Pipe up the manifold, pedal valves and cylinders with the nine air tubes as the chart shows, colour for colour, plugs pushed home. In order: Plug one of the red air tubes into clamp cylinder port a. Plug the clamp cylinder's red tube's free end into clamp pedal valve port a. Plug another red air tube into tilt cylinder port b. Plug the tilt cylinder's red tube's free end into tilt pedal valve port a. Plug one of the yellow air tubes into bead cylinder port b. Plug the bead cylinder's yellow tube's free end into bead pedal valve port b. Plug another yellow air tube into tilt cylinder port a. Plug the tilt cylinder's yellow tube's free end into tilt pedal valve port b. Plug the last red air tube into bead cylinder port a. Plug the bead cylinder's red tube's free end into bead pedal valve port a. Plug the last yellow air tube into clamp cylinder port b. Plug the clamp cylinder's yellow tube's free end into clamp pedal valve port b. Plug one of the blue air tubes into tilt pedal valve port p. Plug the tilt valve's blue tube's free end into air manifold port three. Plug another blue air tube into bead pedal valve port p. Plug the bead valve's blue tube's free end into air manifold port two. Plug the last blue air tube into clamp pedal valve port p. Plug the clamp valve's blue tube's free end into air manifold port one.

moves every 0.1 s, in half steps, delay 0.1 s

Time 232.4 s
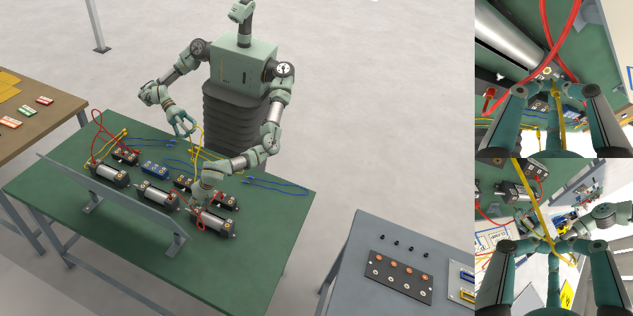C546 R463740514562534430557419511008t500488632i510504632m490506633e400757608 L474780452469595509436486424009t500512645i510494646m488492646e545732494

hold
hold
hold
R506496500 L505498503
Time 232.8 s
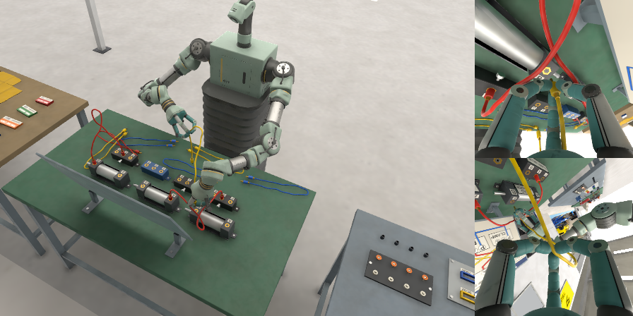C546 R463740514562534430557419511008t500488632i510504632m490506633e400757608 L473780452469595508436486424009t500512645i510494646m488492646e545732494

R508498500
hold
hold
L502496501
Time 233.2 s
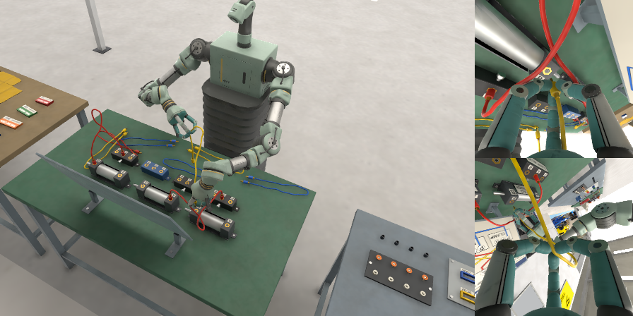C546 R464740513562534430557419511008t500488632i510504632m490506633e400758607 L474780452469595508436486424009t500512645i510494646m488492646e545732494

hold
hold
hold
hold
